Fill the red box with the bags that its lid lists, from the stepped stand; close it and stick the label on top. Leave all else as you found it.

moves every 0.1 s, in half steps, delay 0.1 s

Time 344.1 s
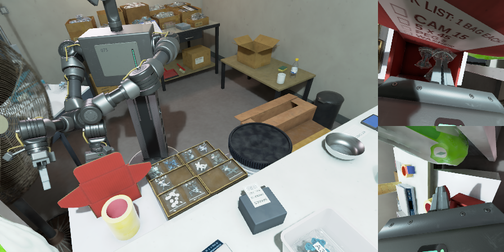C538 R361652361520575437439560551000e347649458 L397676385502587450415476454003e448594442

L505568493506502503500
L506572491506502503500
L505572493504500503500
L505562495502500502500
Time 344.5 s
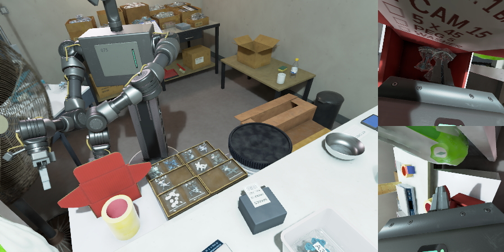C538 R361652361520575437439560551000e347649458 L398686384501588453414476454003e448601442

L503552496
L503542496500502500540e489522506
L501526496500500500540
L500514500500500500540
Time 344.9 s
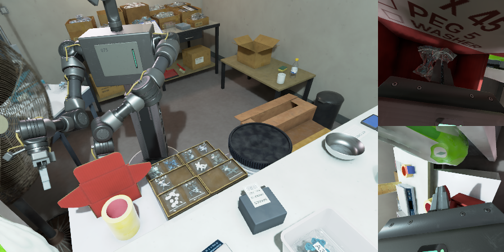C538 R361652362520575437439560551000e347649458 L399697383500588453415476454009e446608444

L500504500500500500530
hold
hold
hold
